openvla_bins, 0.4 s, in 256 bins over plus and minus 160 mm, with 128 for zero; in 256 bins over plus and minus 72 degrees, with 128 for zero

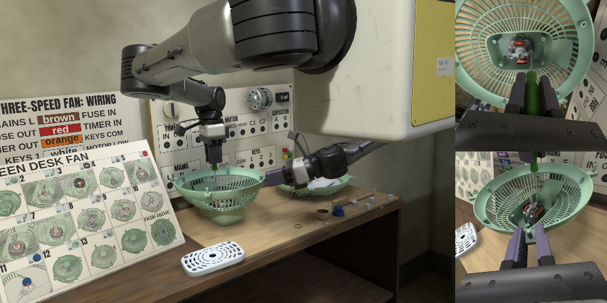R 123 76 1078, -93 28 25, 20 -21 96, 16. L -41 20 1120, 6 98 20, -34 -16 93, 19. Base. Camera 431, -6 -98 -20

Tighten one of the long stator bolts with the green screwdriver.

128 128 128 128 128 128 24 128 128 128 134 217 147 32 128 128 128
